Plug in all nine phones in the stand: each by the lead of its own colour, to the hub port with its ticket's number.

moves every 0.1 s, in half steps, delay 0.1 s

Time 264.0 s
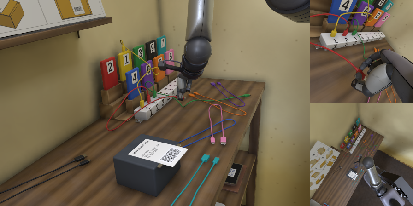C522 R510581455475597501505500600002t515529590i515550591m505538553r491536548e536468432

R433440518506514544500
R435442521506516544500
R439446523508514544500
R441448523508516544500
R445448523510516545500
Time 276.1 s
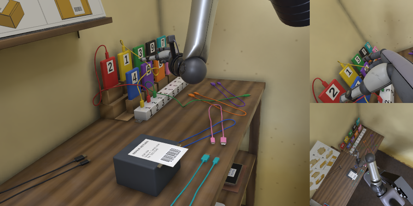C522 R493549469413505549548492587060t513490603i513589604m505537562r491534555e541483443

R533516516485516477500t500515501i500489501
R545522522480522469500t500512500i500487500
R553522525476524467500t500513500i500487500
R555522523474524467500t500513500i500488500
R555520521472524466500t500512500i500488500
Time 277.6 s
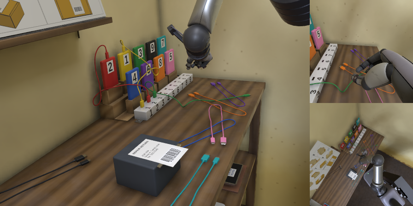C522 R526564476463576554580496560003t513528604i513551604m506537562r492534555e555467438

R549516475461526478500e483474479
R550516471461526480500e493482486
R546518466461526482500e495490490
R544518462461526484500e487490489
R540520458461526484500e488496495
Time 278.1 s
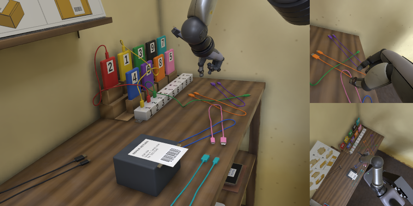C522 R537568471484592536589498545010t512523605i513555605m506537562r492534555e552462434

R537520454459526486500e500504504
R533520452459526486500
R531520450459526488500
R527520447458526490500
R521522445458524492500
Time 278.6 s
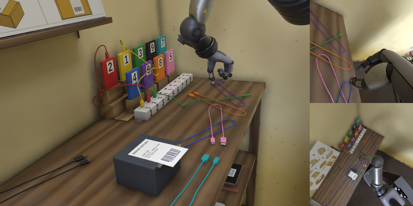C522 R545573461498600510596499528010t512523605i513555605m506537562r492534555e552463434

R515522443456526492500e503524518
R511524443456526494500e493528518
R507524440456526496500e495530520
R503526440458526498500
R499526442458526498500
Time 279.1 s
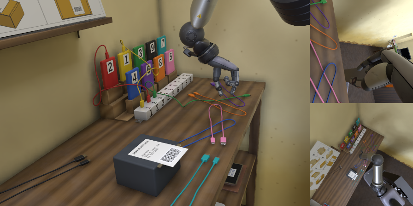C522 R548578449502598479600500510010t512523605i513555605m506537562r492534555e554468438

R495528442458524498500
R489530443458524500500
R485534445458524502500
R481536447458526504500
R479540449458526506500
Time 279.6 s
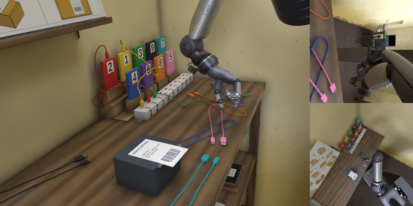C522 R546584437496587452600500492010t512523605i513555605m506537562r492534555e556478444

R474548455460526506500e513586527
R474554461464522506500e503588522
R481560473476514505500e493578516
R491556483e483562509
R498540492e486534503
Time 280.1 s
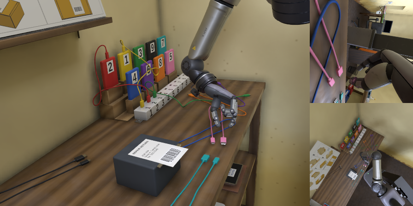C522 R541594428484572433597500477010t512523605i513555605m506537562r492534555e557494449

R500520496
hold
hold
R500502498
R500514498500498500500
R498526498500496500500
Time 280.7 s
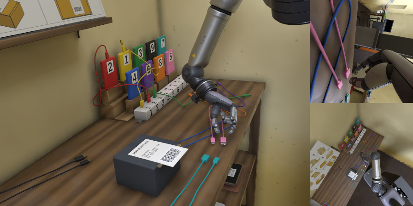C522 R541598428484572432597500477010t512523605i513555605m506537562r492534555e555498449

R498528498
R498524498502496500500e498526502
R500516496e508522502
R500512496e514520503
hold
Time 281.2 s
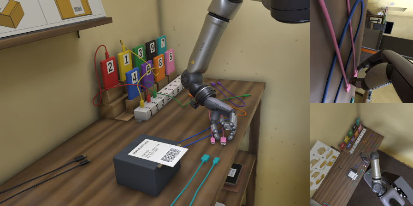C522 R541603428485572432598500479010t512523605i513555605m506537562r492534555e554503450

hold
Rt501506499i500496500
Rt501507499
Rt501507500i501495500
Ri501494500
